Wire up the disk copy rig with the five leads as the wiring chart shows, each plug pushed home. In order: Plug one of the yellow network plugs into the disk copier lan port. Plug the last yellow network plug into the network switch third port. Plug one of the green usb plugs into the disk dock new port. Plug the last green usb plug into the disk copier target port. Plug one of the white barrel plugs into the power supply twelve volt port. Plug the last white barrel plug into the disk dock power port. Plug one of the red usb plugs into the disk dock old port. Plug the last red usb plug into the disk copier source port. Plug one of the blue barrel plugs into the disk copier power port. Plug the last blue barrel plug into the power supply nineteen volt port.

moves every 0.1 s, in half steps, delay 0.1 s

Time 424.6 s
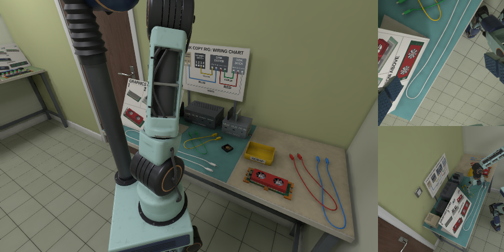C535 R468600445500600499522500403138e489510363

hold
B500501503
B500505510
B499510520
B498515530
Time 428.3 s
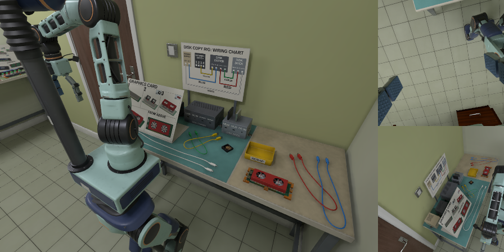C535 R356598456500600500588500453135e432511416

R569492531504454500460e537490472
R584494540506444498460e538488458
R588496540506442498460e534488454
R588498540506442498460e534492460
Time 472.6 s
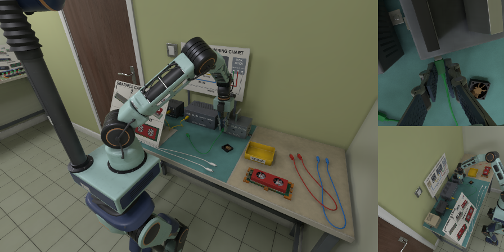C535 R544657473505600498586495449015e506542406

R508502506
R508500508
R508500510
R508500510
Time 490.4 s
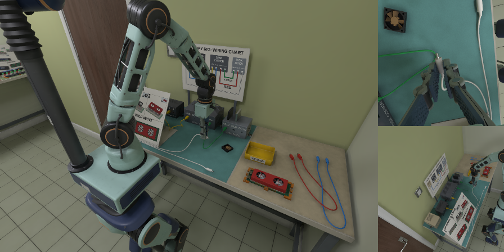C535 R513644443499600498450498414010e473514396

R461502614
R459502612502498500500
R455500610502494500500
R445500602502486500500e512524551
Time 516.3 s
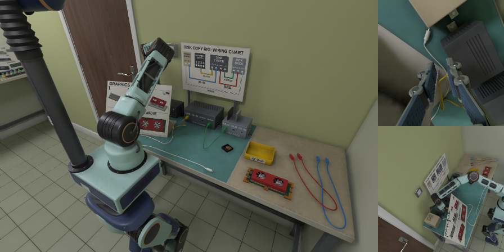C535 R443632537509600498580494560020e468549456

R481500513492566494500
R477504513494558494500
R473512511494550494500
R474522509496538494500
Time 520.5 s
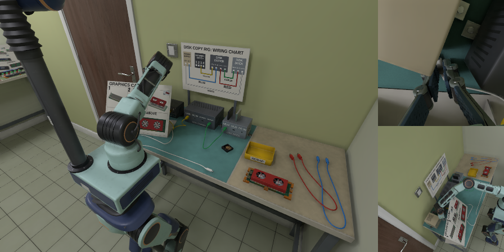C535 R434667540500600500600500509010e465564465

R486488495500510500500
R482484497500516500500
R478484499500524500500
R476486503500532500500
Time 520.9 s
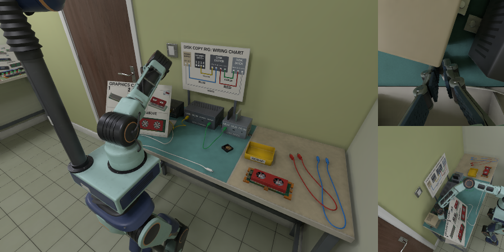C535 R431665539500600499600500500010e464563465

R474486509500538500500
R473486513500540500500
R471488515500538500500
R469490517502534500500
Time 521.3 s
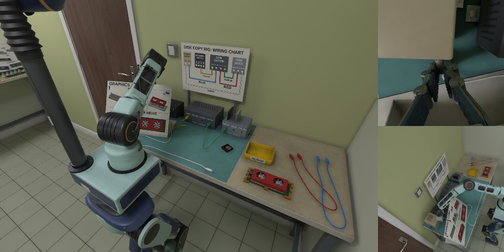C535 R425662541500600499596500472010e459562466

R467490518502526500500
R467490522500520500500
R465490526500514500500
R465492526500510500500
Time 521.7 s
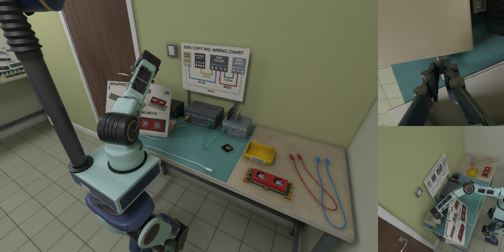C535 R418659546500600499589500455010e452563468

R469494523502508500500
R475494521502508500500
R481494515
R486498509500504500500
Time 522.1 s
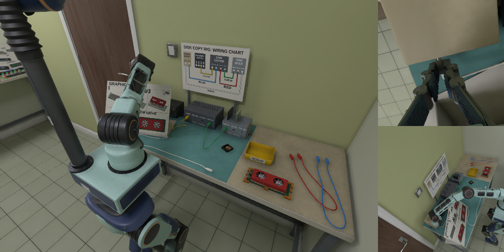C535 R412658551500600500586500450010e444568471

hold
hold
hold
R504498502
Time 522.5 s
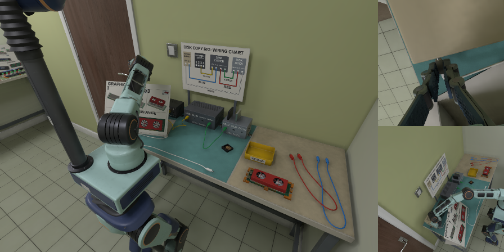C535 R411658551500600500586500449010e442569471

R508498502
R510498504
R510498508502500498500
R509500512
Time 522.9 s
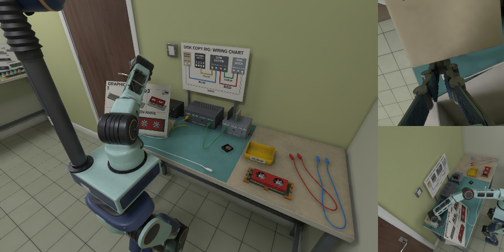C535 R412657552500600500586500449010e442569471

R507500512
R511500519
R513500523
R513500523
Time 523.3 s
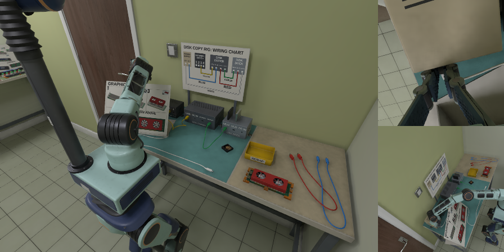C535 R413657554500600499586500449010e441572472

R513500523
R509500514
R507500512504500498500
R502500504
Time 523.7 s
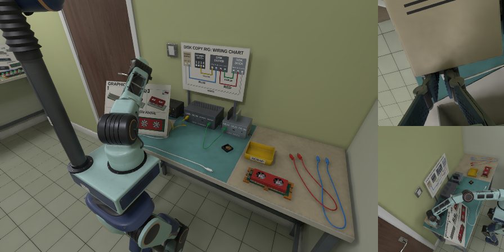C535 R414657555500600499586499449010e440574473

R498500498e516486497
R498500496e514488497
hold
hold
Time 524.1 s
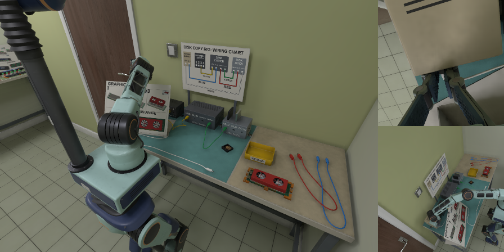C535 R414657554501600501586500449010e442572472

hold
R500498500500500500513
R502498502
hold
R502498502
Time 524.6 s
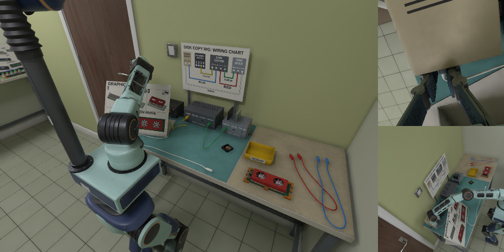C535 R414657555501600501586500449021e442572472

R498482498
R496464496
R498462496
R500466498
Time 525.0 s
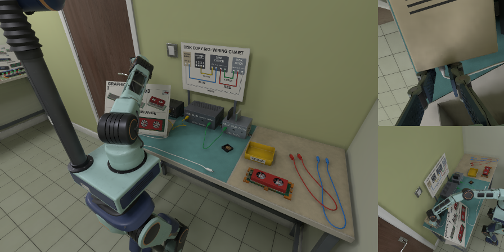C535 R414653554501600501586500449023e442570472

R502458498
R506444496500500500497
R521438489
R537440482
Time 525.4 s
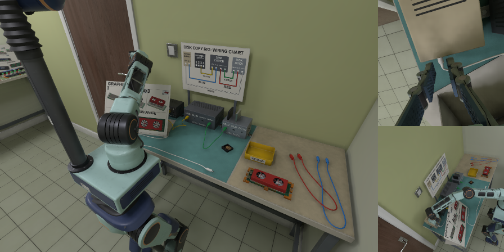C535 R414644554501600501586500449022e442565470

R557448473
R572462463e566450465
R590478456e578452458
R600492451e578454452
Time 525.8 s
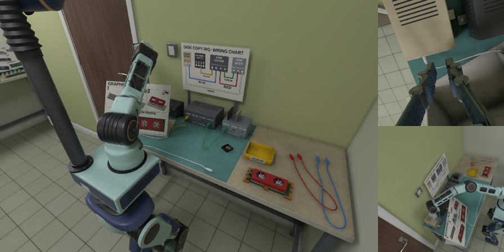C535 R426633548501600502586500449020e452554464

R607498447e575456447
R607500445e569462447
R609500445e563468445
R607500447e557472447
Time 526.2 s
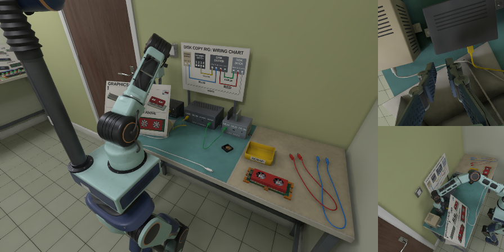C535 R448632537501600502586500449020e468544452

R605498445e553476446
R605498441e549476444
R599500435e543476440
R595500428e537474436
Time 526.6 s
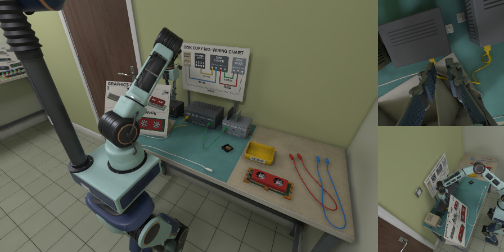C535 R471632525500600502586500449020e480538439

R588500424e531474433
R584498416498502498500e525472429
R572498407498510500500
R563500401498518500500
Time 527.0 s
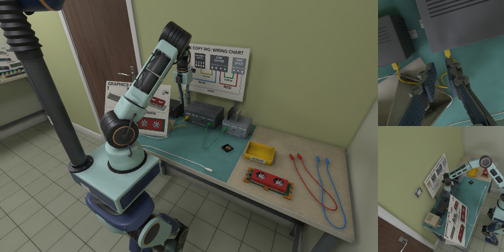C535 R490632508501600502586500448020e487532424

R555500396498528500500
R547500392498536500500
R537500388500546500500e471458429
R532500383500552500500
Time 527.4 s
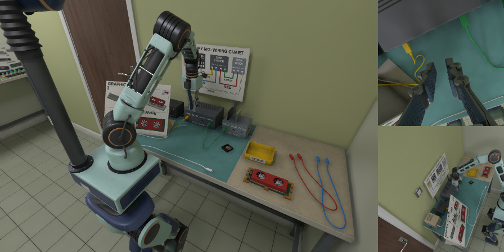C535 R502632486501600501574500433020e485523408

R528498383498556502500
R527500385498556502500
R527500385498556502500
R530500381498558502500
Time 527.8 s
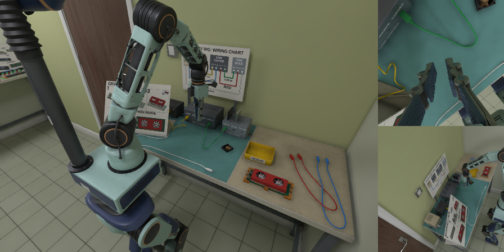C535 R509632461501600501541501409020e474514394

R528500381498558500500
R528500381498558500500
R528498381498558502500
R528500383500556502500
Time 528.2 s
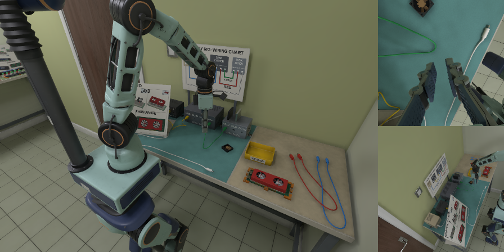C535 R515632435501600501498501400020e462509387

R525508395498552500500
R520516407498546500500
R517526427498536500500
R515536445498526500500e527508479
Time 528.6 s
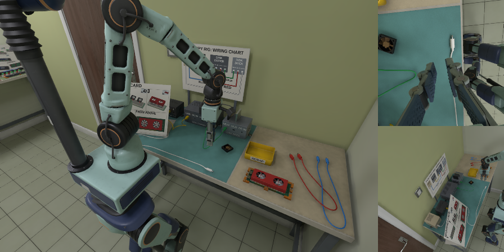C535 R520633413500600501460501408020e458508384

R508548466498516500500
R503554482498508500500
R502550496
R500540500
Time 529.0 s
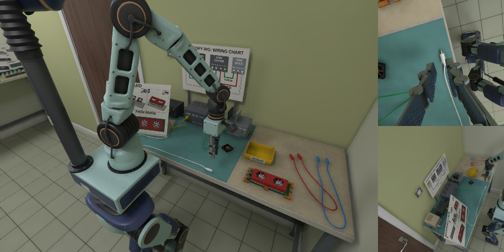C535 R522643404500600500447500415020e466510380

R498530500
R500520500
hold
R500502500
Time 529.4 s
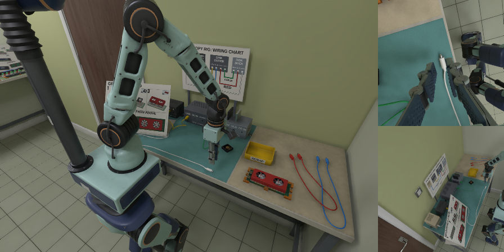C535 R522650404500600500447500415020e471512380

hold
hold
R498508502
R494518504
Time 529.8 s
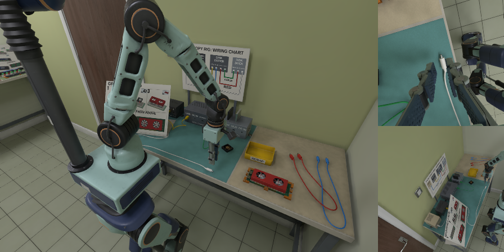C535 R522650404500600500447500415020e472512380

R490534508502500500500
R486544509
R484550509
R486548509
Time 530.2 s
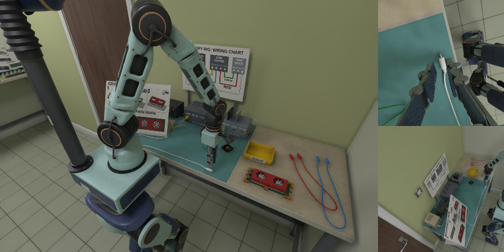C535 R520657405500600500447500415020e476515381

R490540508
R496532504e526516503
R498520502e518512499
R498512500e510506500
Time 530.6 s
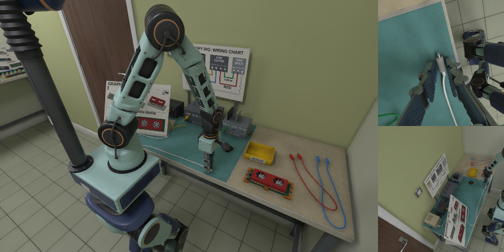C535 R518666406500600500447500415020e484519383

Re504502502
hold
R500504500500500500480
hold
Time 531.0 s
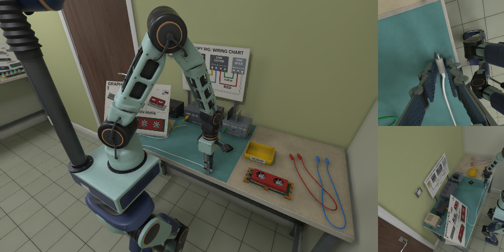C535 R518667406500600500447500415020e485519383

hold
hold
hold
hold
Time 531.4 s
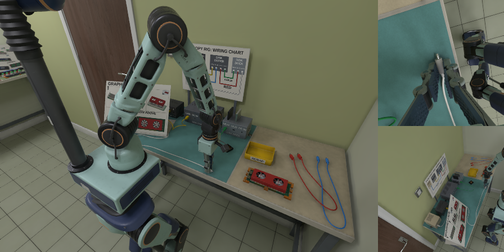C535 R518667406500600500448500415010e485519383

hold
hold
R502490500
R502474500
R504454496
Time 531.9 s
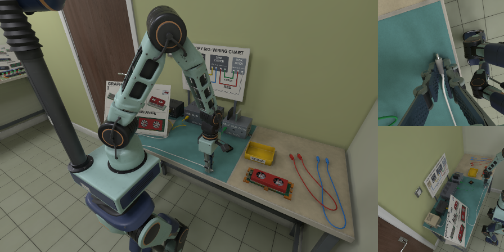C535 R518666406500600500447500415010e484519383

R510442494
R525428489
R539420482
R555422473
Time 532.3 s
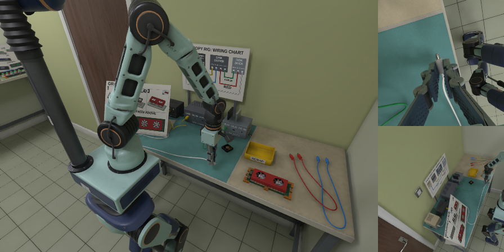C535 R521652405501600500448500415010e474514380

R572424467
R586432462
R594436458
R596438456498502500500e533518476
